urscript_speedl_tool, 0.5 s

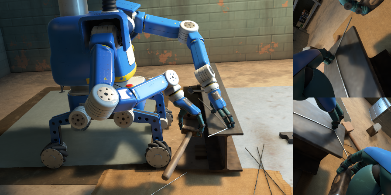R 134 567 1180, -10 100 1, 88 9 -47, 56, tips 14 12 124, 25 78 125, -2 89 126. L 286 588 1280, 23 97 8, -25 -2 97, 96, tips 15 36 106, 20 -131 106, 4 -130 108. Base. Camera 784, -3 33 94, 100 8 0

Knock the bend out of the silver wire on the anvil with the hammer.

speedl(in_tool([0.000, 0.000, 0.000, 0.00, 0.00, 0.00]), a=5) # right
rq_move(145) # right
set_thumb([0.000, 0.000, 0.000]) # right
set_index([0.000, 0.000, 0.000]) # right
set_middle([0.000, 0.000, 0.000]) # right
speedl(in_tool([0.008, -0.001, 0.029, 0.00, 0.00, 0.00]), a=5) # left
rq_move(0) # left
set_thumb([0.000, 0.000, 0.000]) # left
set_index([0.000, 0.000, 0.000]) # left
set_middle([0.000, 0.000, 0.000]) # left
set_base([0.000, 0.000, 0.000])
